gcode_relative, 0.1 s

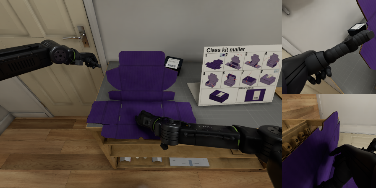R 467 21 12, 74 -3 -67, 6 100 3, 58, tips 12 -9 102, 15 87 104, 5 36 62, -8 33 56, -18 32 50. L 631 294 170, 19 -16 -97, -94 27 -23, 15, tips 102 -2 32, 17 -29 82, 5 -29 75, -8 -27 72, -15 -28 66. Base. Head 6 46. Camera 132 9 529, 69 7 -72, 11 -99 0

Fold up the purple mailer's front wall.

T1 G91 G1 X4.2 Y-0.5 Z9.6 A0.1 B2.7 C0.3 S49.7
T1 M100 (index) 1.0 0.0 -0.2
T2 G91 G1 X-17.7 Y1.1 Z-1.6 A-0.5 B-1.0 C-1.5 S35.3
T2 M100 (thumb) -22.2 -3.2 16.2
T2 M100 (index) -1.0 -5.4 0.1
